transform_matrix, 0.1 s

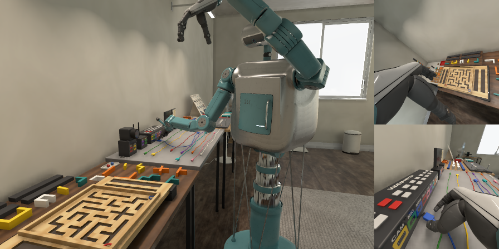R 245 -748 30, 34 -51 -79, -83 -56 1, 17, tips 15 24 124, 15 69 125, 6 43 75. L 559 99 574, 0 0 -100, -100 0 0, 96, tips 15 12 123, 21 -106 124, 4 -106 125. Base. Camera 1066 794 436, -55 -81 -18, -83 56 0
right matrix: 0.451 -0.826 0.339 0.245 -0.647 -0.564 -0.513 -0.748 0.615 0.013 -0.789 0.030; gripper: 0.017; thumb: 0.015 0.024 0.124; index: 0.015 0.069 0.125; middle: 0.006 0.043 0.075
left matrix: 0.000 -1.000 -0.002 0.559 -1.000 0.000 -0.001 0.099 0.001 0.002 -1.000 0.574; gripper: 0.096; thumb: 0.015 0.012 0.123; index: 0.021 -0.106 0.124; middle: 0.004 -0.106 0.125
base: 0.000 0.000 0.000

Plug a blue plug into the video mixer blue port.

right matrix: 0.369 -0.884 0.287 0.247 -0.702 -0.467 -0.537 -0.752 0.609 -0.003 -0.793 0.024
